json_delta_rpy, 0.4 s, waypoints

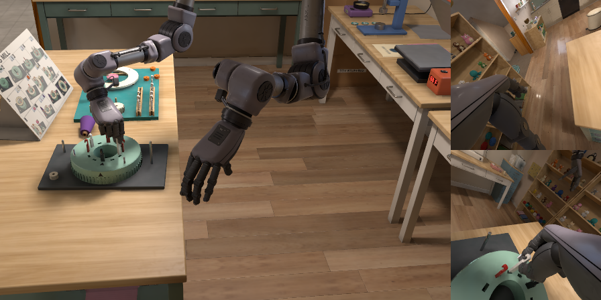R 480 -123 128, -1 8 -100, 12 99 8, 0, tips 14 38 124, 21 53 126, 5 44 63, -12 43 56, -28 40 51. L 592 425 327, 0 0 -100, -100 0 0, 96, tips 15 12 123, 26 -105 124, 5 -106 125, -16 -106 122, -40 -102 103. Base. Camera 1149 1031 947, -59 -59 -55, -72 69 3

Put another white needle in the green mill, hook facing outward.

{"right": {"position": {"x": -0.1, "y": -0.2, "z": -9.9}, "rotation": {"roll": 0.3, "pitch": -0.1, "yaw": 0.0}, "thumb": {"thumb_x": 3.5, "thumb_y": 11.1, "thumb_z": -3.9}, "index": {"index_x": -1.0, "index_y": -12.0, "index_z": -5.0}, "middle": {"middle_x": 0.0, "middle_y": 0.0, "middle_z": -0.1}, "ring": {"ring_x": 0.1, "ring_y": 0.1, "ring_z": 0.0}, "little": {"little_x": 0.4, "little_y": -0.8, "little_z": -0.1}}, "left": {"position": {"x": 0.2, "y": -0.1, "z": -1.0}}, "base": {"forward": 0.0, "left": 0.2, "turn_left": 0.0}}
